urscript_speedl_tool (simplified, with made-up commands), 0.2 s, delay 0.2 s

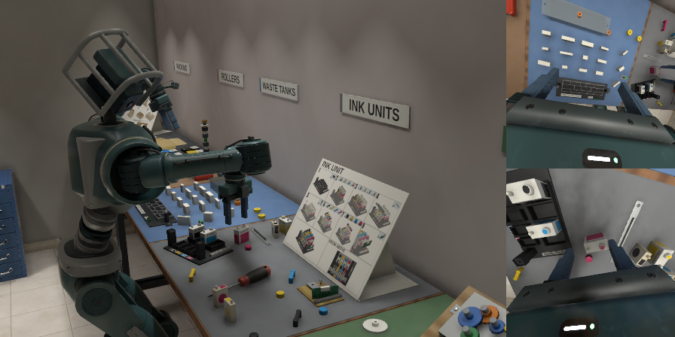R -78 616 1650, -1 100 0, 67 1 74, 64. L -325 384 2053, 36 93 -1, 38 -16 -91, 110. Base. Camera 703, -1 27 96, 100 4 0

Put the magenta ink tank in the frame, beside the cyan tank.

right: speedl(in_tool([0.000, 0.000, 0.000, 0.00, 0.00, 0.00]), a=5)
right: rq_move(107)
left: speedl(in_tool([0.000, 0.000, 0.000, 0.00, 0.00, 0.00]), a=5)
left: rq_move(0)
set_base([0.000, 0.000, 0.00])
